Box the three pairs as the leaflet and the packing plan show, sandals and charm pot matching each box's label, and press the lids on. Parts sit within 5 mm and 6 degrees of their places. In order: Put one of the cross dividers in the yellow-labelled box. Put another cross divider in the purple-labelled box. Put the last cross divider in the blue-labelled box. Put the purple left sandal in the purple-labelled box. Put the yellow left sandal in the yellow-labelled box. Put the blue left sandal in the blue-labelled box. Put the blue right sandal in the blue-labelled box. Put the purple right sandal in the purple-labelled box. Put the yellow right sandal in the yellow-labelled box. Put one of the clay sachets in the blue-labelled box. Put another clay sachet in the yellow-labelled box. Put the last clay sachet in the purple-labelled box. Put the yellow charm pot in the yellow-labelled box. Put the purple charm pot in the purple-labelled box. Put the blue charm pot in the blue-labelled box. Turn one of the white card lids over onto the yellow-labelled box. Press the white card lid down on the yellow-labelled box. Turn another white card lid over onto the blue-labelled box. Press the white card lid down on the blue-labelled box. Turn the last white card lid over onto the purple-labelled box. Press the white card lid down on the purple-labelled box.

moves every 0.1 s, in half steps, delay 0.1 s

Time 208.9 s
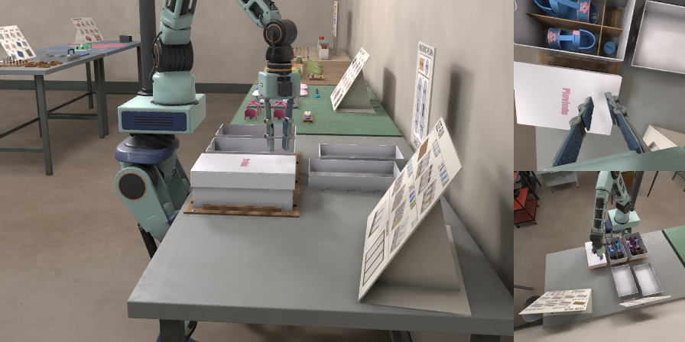C516 R518585628500600499593500537029e460461665

R601506532500440500500
R596512530501436498500
R594524529501436498500
R599534532501436498500
R602544530501438498500e570570477
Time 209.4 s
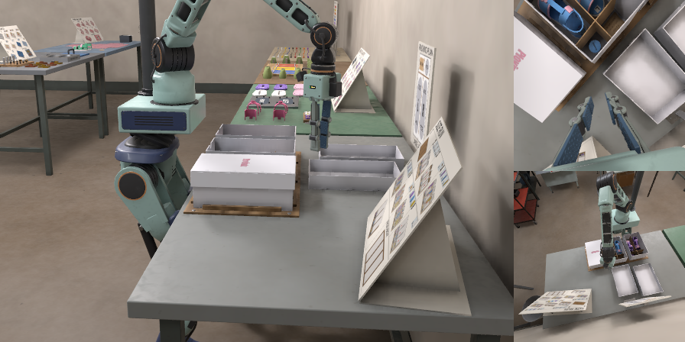C516 R546588637500600500556500583029e475472658

R595548527499446497500e568572482
R579546523499456497500
R563538521499468497500
R534522512501482498500
hold
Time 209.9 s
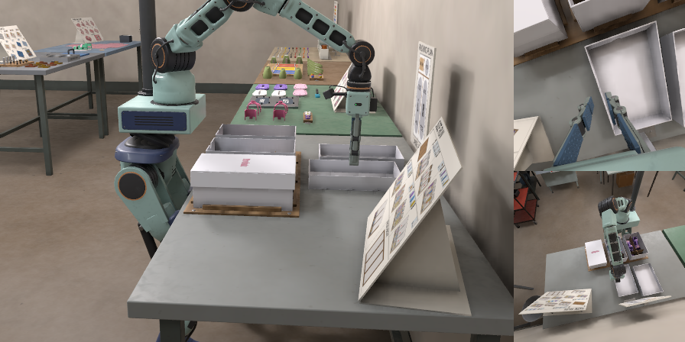C516 R570600644500600500512500599029e493491654

hold
hold
R498530499
R496558498498500499500
R498570499
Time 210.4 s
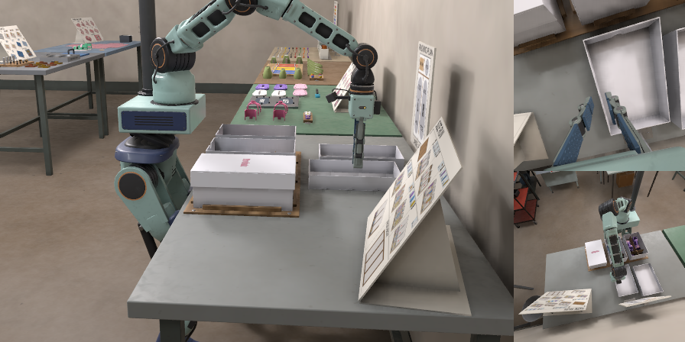C516 R571603644500600500509500600029e494493654

R502560501
R501536498
hold
hold
R500500500500502500470
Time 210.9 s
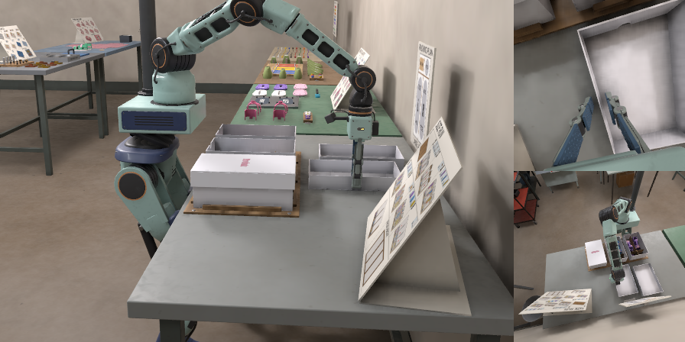C516 R571616644500600499509501600029e497498653

hold
hold
hold
hold
hold
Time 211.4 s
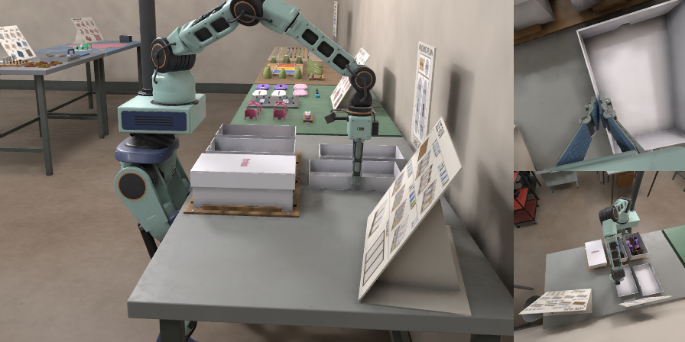C516 R571616644500600499510501600002e497498653

hold
hold
R500468500500498500500
R499432502e480468501
R497404501502500501500
